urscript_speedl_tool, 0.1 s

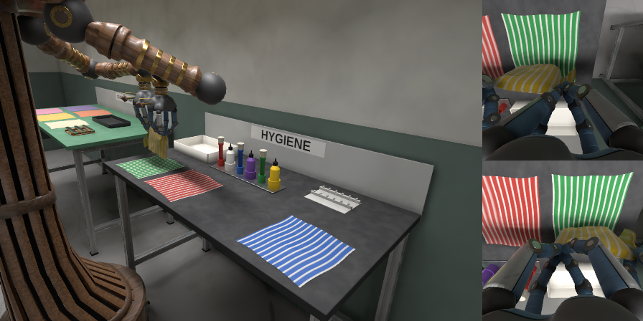R -358 345 1358, 0 100 0, 3 0 100, 0, tips 0 -10 175, 12 -1 171, -1 3 171, -14 0 173. L -466 338 1476, 0 100 0, -100 0 3, 13, tips 0 11 182, 4 -2 181, 0 -21 181, -16 -1 181. Base. Camera 529, 1 33 94, 100 -2 0

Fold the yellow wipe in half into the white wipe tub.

speedl(in_tool([-0.006, -0.006, 0.000, 0.00, 0.00, 0.00]), a=5) # right
rq_move(255) # right
set_thumb([0.000, 0.000, 0.000]) # right
set_index([0.000, 0.000, 0.000]) # right
set_middle([0.000, 0.000, 0.000]) # right
set_ring([0.000, 0.000, 0.000]) # right
speedl(in_tool([0.006, -0.007, -0.001, 0.00, 0.00, 0.00]), a=5) # left
rq_move(255) # left
set_thumb([0.000, 0.000, 0.000]) # left
set_index([0.000, 0.000, 0.000]) # left
set_middle([0.000, 0.000, 0.000]) # left
set_ring([0.000, 0.000, 0.000]) # left
set_base([0.000, -0.005, 0.00])
